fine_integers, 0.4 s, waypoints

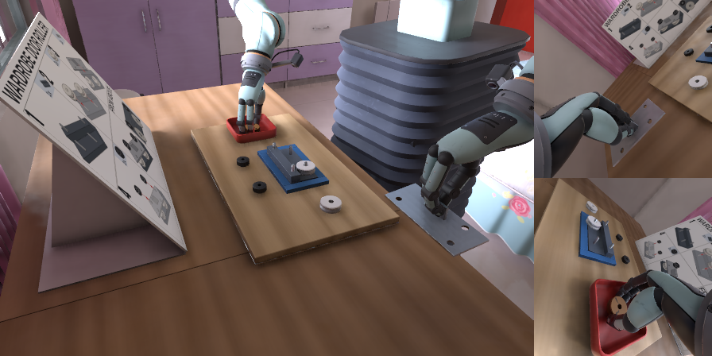R 456 -61 33, 0 0 -100, 83 55 0, 27, tips 12 18 104, 20 57 105, 5 58 105. L 485 394 129, 10 -2 -99, -97 22 -10, 0, tips 13 -35 103, 20 -44 105, 5 -44 105. Base. Camera 838 569 392, -46 -69 -55, -83 56 0
45577,-6062,3314,14820,27685,58,2749,1215,1775,10422,1977,5725,10547,514,5842,10509,48522,39366,12894,-19165,24055,-1236,0,1316,-3455,10305,1995,-4406,10518,519,-4367,10506,0,0,0

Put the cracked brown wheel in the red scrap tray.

45547,-6097,3278,14701,27735,-103,3620,1207,1257,10439,1964,6257,10546,517,6347,10518,48533,39308,12937,-19254,23953,-1235,0,2017,-7476,7296,1228,-1772,8774,239,-1953,8697,-13,2,0
